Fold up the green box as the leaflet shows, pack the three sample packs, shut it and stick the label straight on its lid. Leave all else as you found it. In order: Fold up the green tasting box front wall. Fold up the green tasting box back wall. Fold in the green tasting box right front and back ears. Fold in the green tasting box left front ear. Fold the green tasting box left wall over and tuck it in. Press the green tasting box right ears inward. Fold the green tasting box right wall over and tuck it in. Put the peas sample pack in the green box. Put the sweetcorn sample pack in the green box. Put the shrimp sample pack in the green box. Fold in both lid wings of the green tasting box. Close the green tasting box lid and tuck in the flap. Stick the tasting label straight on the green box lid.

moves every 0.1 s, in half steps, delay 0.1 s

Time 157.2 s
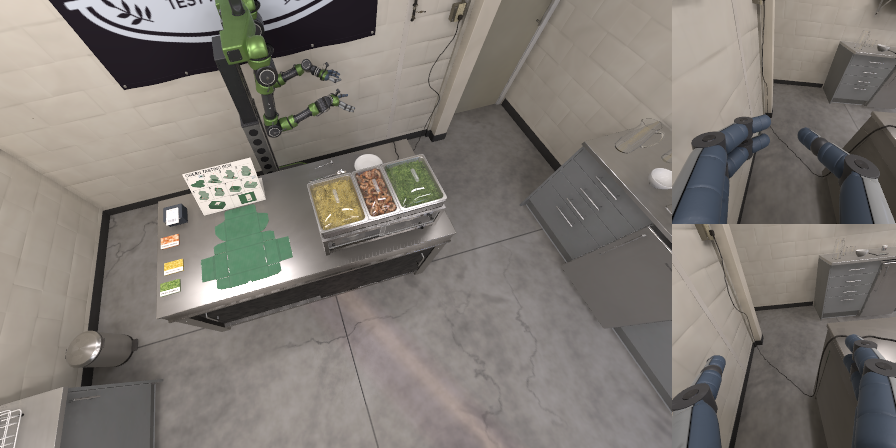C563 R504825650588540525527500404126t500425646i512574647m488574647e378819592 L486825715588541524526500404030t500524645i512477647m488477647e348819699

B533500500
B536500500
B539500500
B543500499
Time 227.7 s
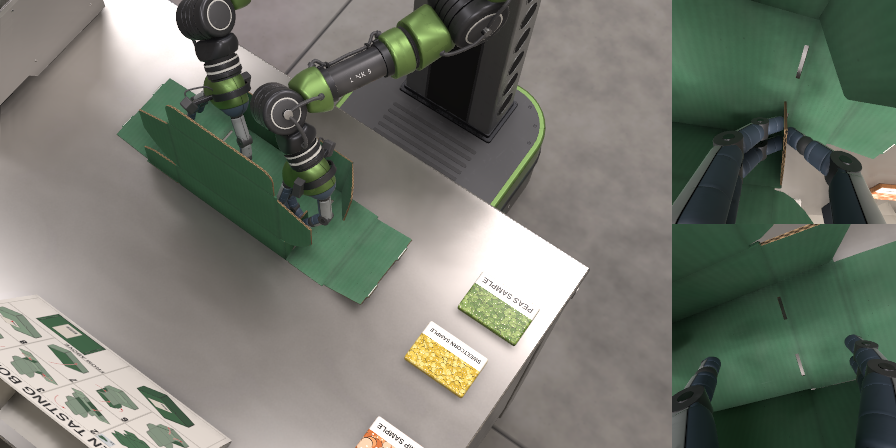C566 R446923484486596476439511579126t500423644i512571647m488577645e490874582 L482924442486595473586498449000t500507644i512493646m488494645e549864508

R468456587506552444500t500512501i500488500m500490501
R472462571504552444500t500513500i500488500m500487500
R476470554502552444500t500512500i500488500m500488500
R475476540500552446500t500512500i500488500m500488500
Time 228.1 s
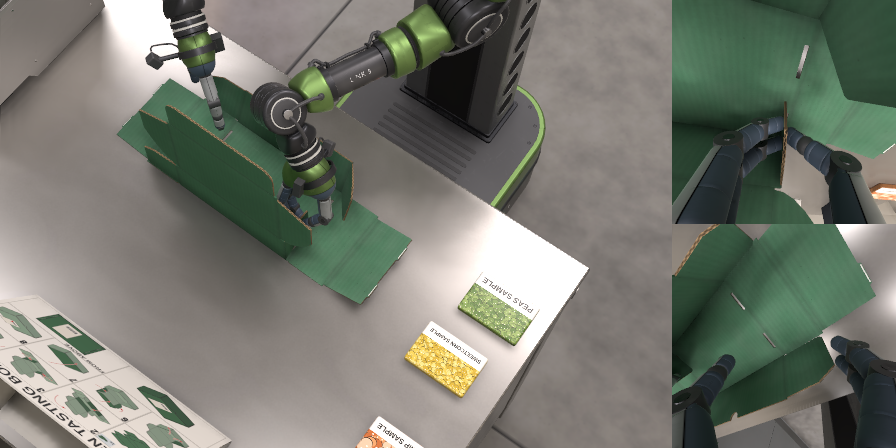C566 R441915499512597479471524593103t500439646i512557647m488562647e491874586 L482924442486595473586498450000t500507644i512493646m488494645e549864508

R475482523498552445500t500512500i500488500m500488500
R473488509496552445500t500512500i500488500m500488500
R467492492494552445500t500512500i500488500m500488500
R460496475490552445500t500512500i500488500m500488500
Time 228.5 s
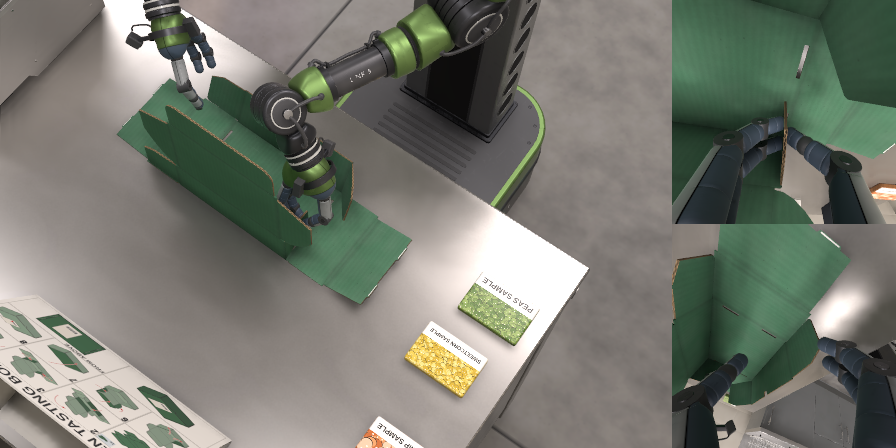C566 R437912503535589470509528596075t500453645i512543647m488548647e489874587 L482924442486595473586498450000t500507644i512493646m488494645e549864508

R450500458488550444500t500512500i500488500m500488500
R442504441486550444500t500512500i500488500m500488500
R434508426486550446500t500512500i500495500m500488500
R429512418486550448500t500505500i500495500m500489500
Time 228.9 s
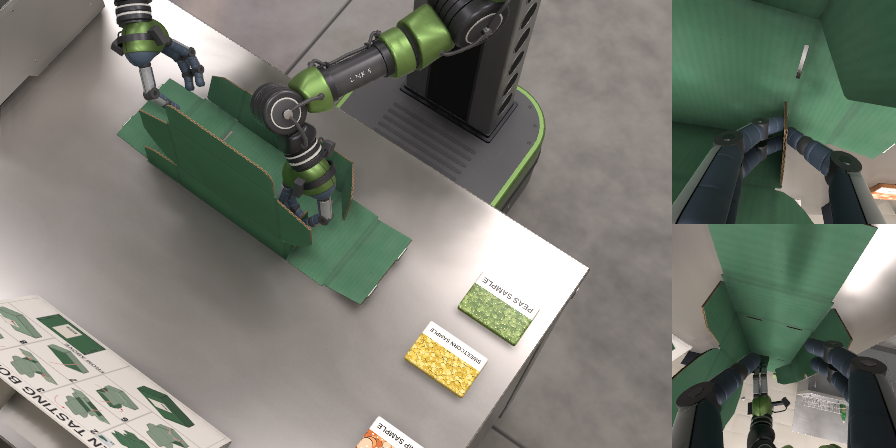C566 R429912495551572452545525586048t500467646i512529647m488535647e482873584 L482924442486595473586498450000t500507644i512494646m488494645e549864508

R429512418485548452500t500505500i500497500m500495500
R438514425487542458500t500501500i500499500m500499500
R456522441491530471500t500511497i500493498m500494498
R479534455t500501500i500499500m500498500
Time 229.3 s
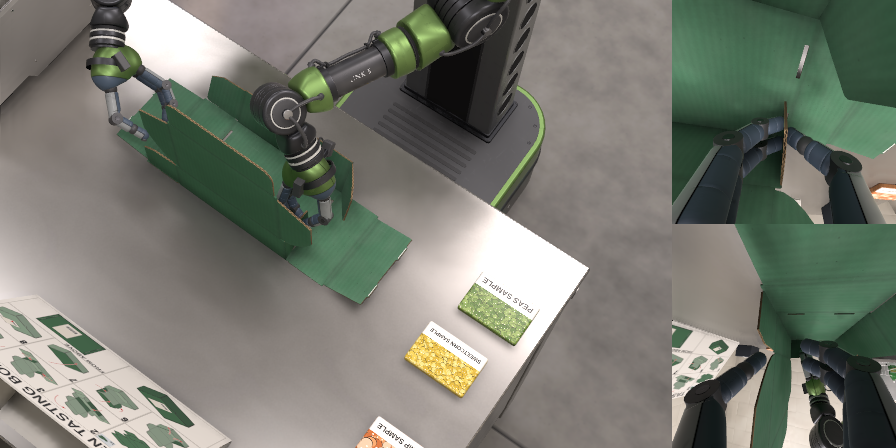C566 R418913481553552434571514569037t500472646i512526647m488528647e472870577 L482924442486595473586498450000t500508644i512494646m488494645e549864508

R507548471t500506499i500495499m500495499
R530556481t500496501i500502501m500501501
R547548507502498502500
R557530531502496502500
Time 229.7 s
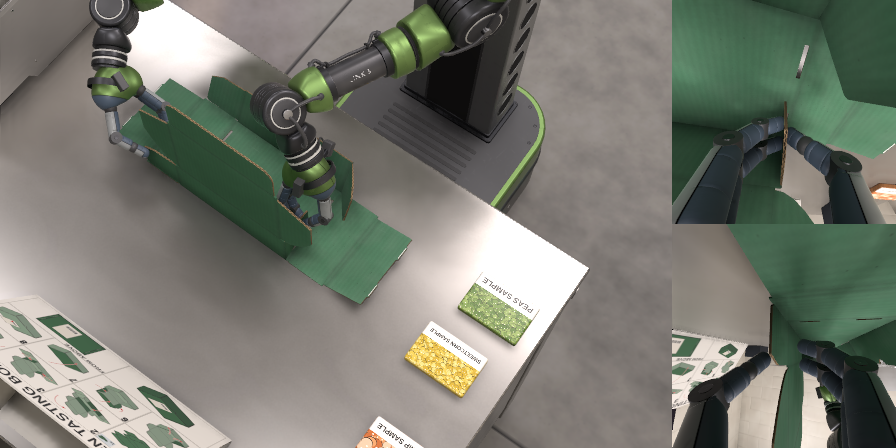C566 R419921476553549431575512565030t500476645i512523646m488524646e469868574 L482924442486595473586498450000t500508644i512494646m488494645e549864508

R566514542500494502500
R572506540500492500500
R580504523500488500500
R578502505500484500500t500502500
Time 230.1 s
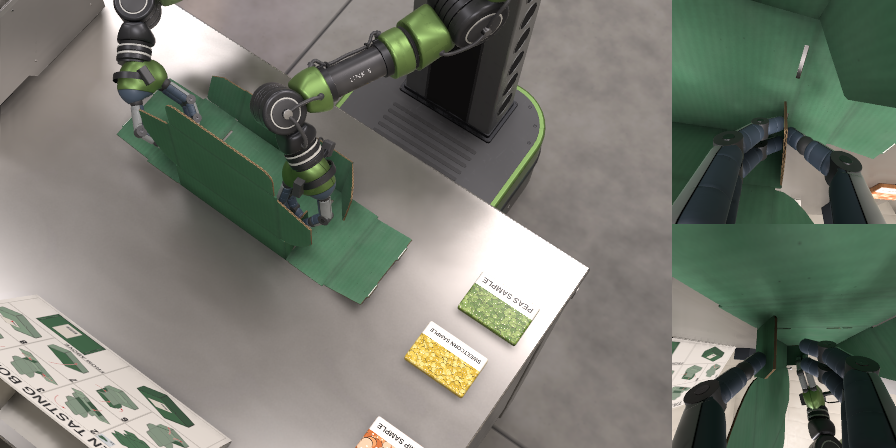C566 R429924483554550433573512568036t500472645i512525647m488525647e477871579 L482924442486595473586498450000t500508644i512494646m488494645e549864508

R559502497
R526500499500492498500
R486498519t500503500
R457498541t500503500
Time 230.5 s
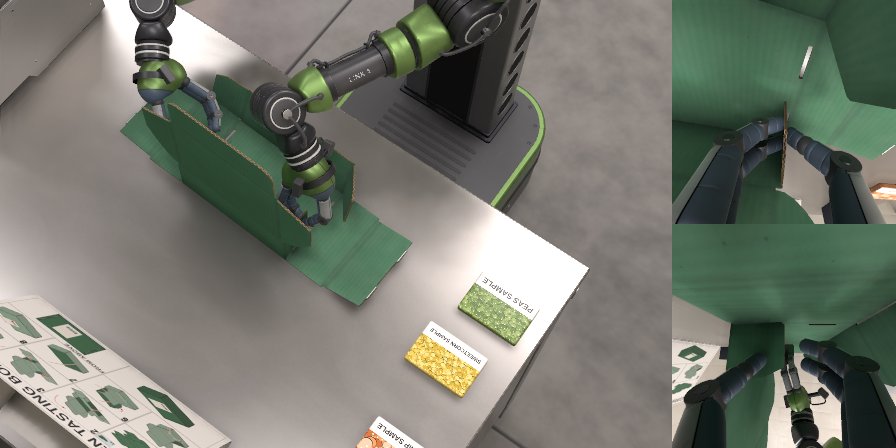C566 R437924484558550436568512572036t500472646i512525647m488525647e483873582 L482924442486595473586498450000t500508644i512493646m488494644e549864508

R449496575498496498500
R460498602495492493500t500499500
R474500608495490493500t500499500
R485504597497490494500
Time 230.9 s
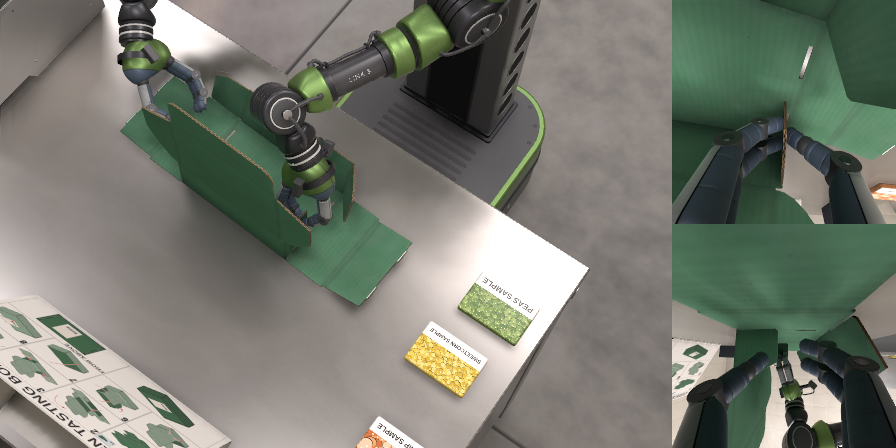C566 R430923496561548437567512574034t500474646i512525647m488525647e480872583 L482924442486595473586498450000t500507643i512493646m488494644e549864508

R499504582498490496500
R514506572
R534504560500496502500
R545504547502498504500
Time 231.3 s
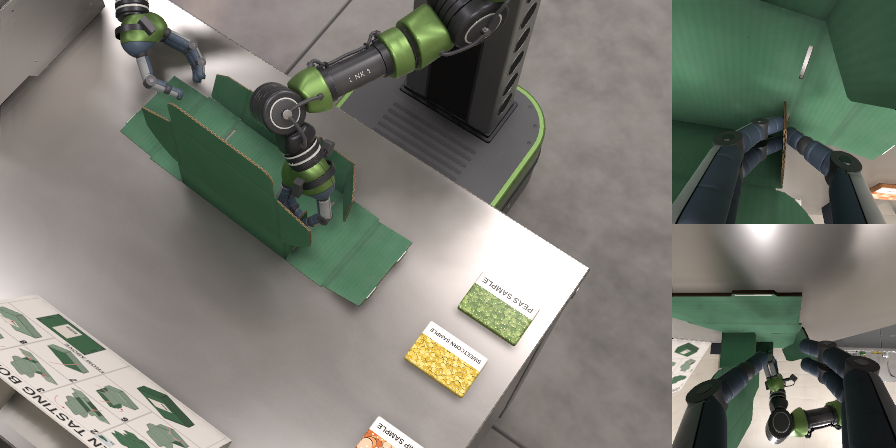C566 R430924511565545439563511577034t500474646i512525647m488525647e480873587 L482924442486595473586498450000t500507643i512493646m488494644e549864508

R539502529
R523502513
R508500503500500500500
hold
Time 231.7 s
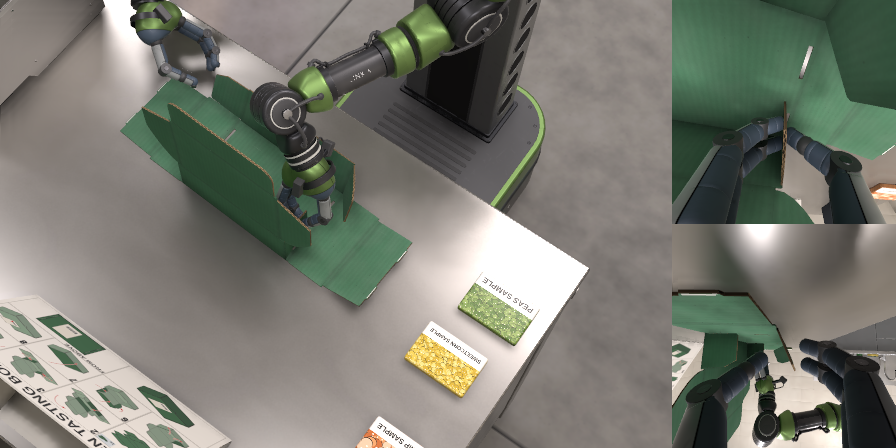C566 R436924516565547440563512577034t500474646i512525647m488525647e488874590 L482924442486595473586498450000t500507643i512493646m488494645e549864508

hold
hold
R520506480500502500500
R537508460500504500500
R538504446500504498500
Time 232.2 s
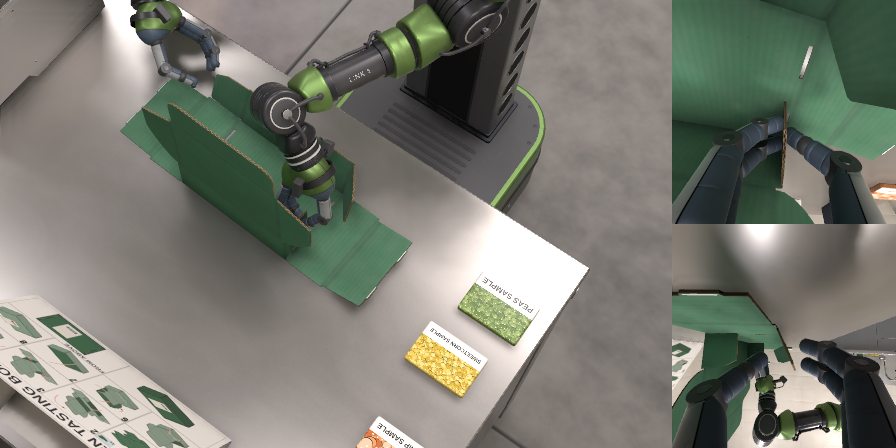C566 R436925515564547439563512577034t500474646i512525647m488525647e488874590 L482924442486595473586498450000t500507643i512493646m488494644e549864508

R525494440500502496500
R499486436499498490500
R482480430500494486500
R480480425500494484500
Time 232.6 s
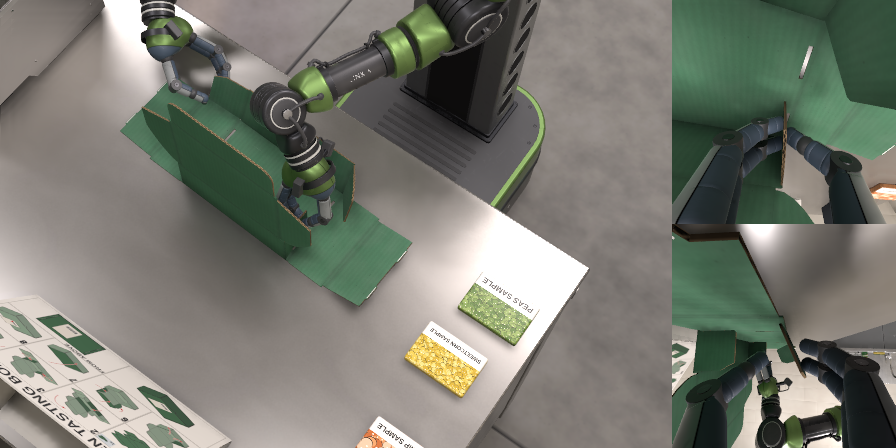C566 R441925507564546439564511576034t500474646i512525647m488526647e489874590 L482924442486595473586498450000t500507643i512493646m488494645e549864508

R493480421498494486500
R513484423498496486500m500498500
R533488425497496488500 L506522501
R550494435499498490500m500497499
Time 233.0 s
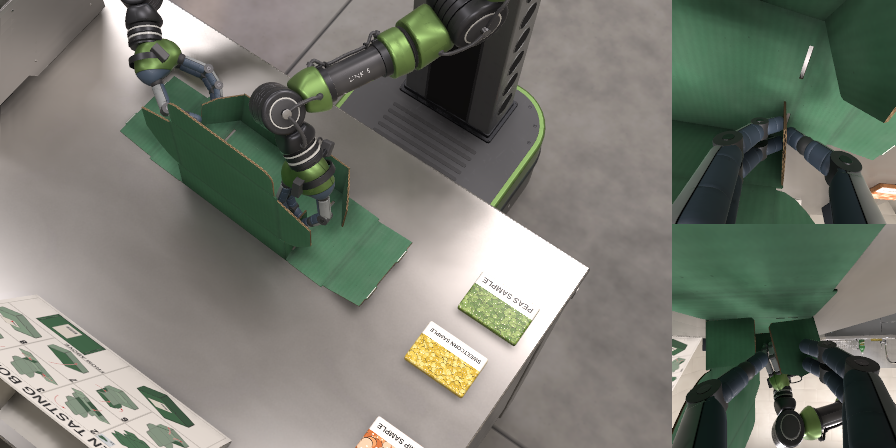C566 R439921494571538441562506578035t500474646i512525647m488527647e480872583 L482924442486595473586498450000t500507643i512493646m488494644e549864508

R558500446499498494500m500497499
R548504465498500496500
R524504487m500499500
R479502522502502504500t500498500
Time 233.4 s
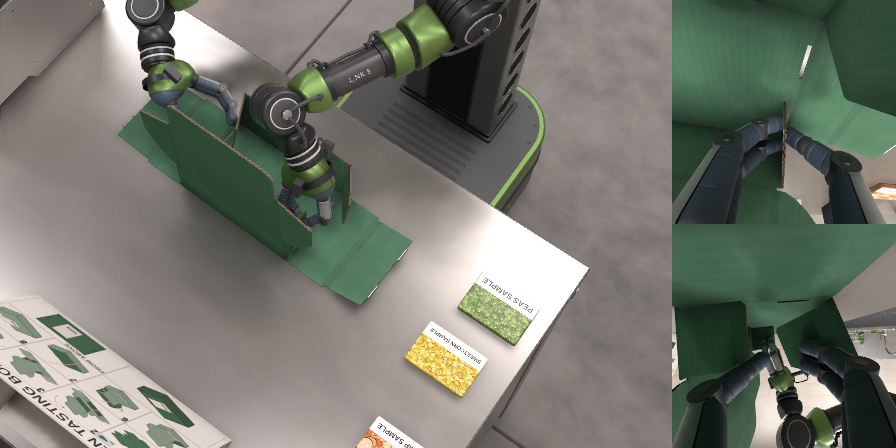C566 R447920484574534442561504579033t500475645i512525647m488524646e480872580 L482924442486595473586498450000t500507643i512493646m488494644e549864508

R444500554503502508500
R438508586505504513500m500501501
R453510599503504510500
R478494586500502500500m500501500
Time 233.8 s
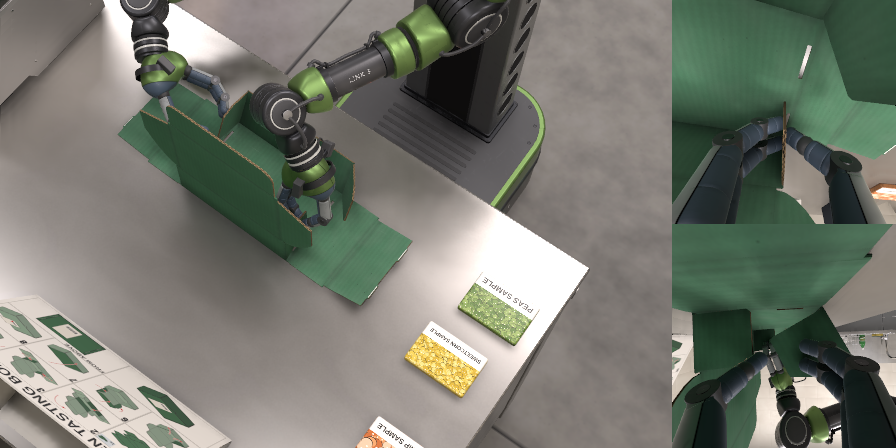C566 R441921491572538441562505578034t500473645i512525647m488524646e480872582 L482924442486595473586498450000t500507643i512493646m488494644e549864508

R495468560493498489500t500501500m500501500
R513452530490498479500
R527446509491498475500
R541452493491498473500
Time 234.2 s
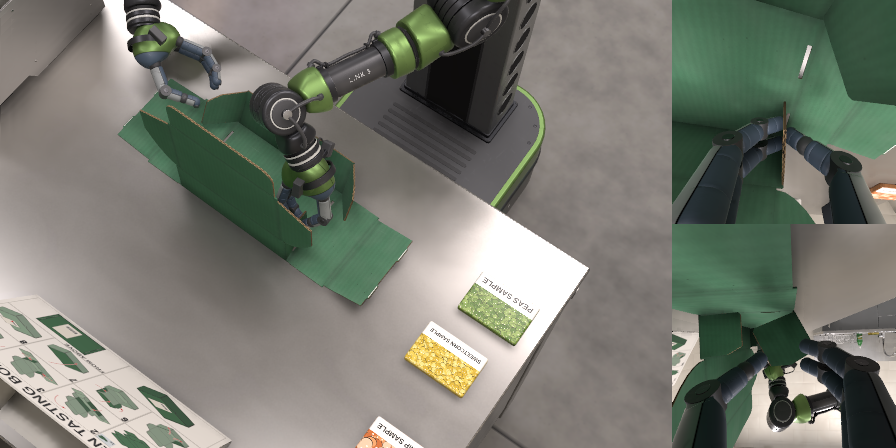C566 R438917503573534440562505578034t500473645i512525647m488525647e483873586 L482924442486595473586498450000t500507643i512493646m488494644e549864508

R550464481493498473500
R552480470495500475500
R549494461496502477500
R541508458496502479500
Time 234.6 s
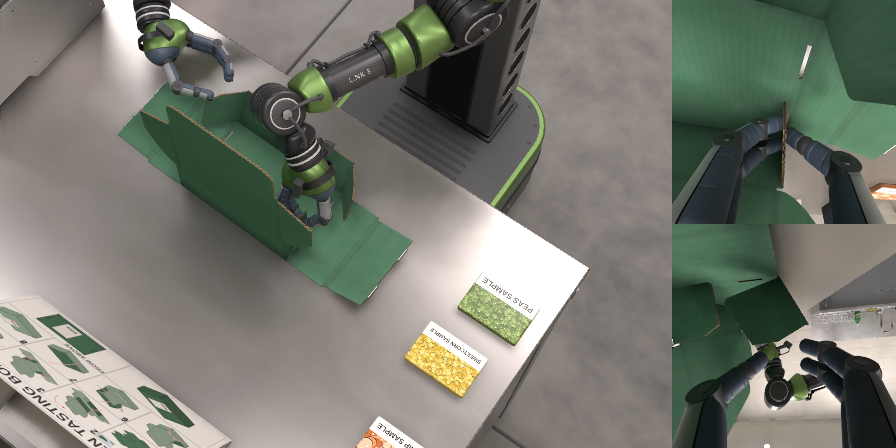C566 R446910501577520439562498578034t500474645i512525647m488525647e486874588 L482924442486595473586498450000t500507643i512493646m488494644e549864508

R534518462498504484500
R523516472
R512510485500502496500
hold
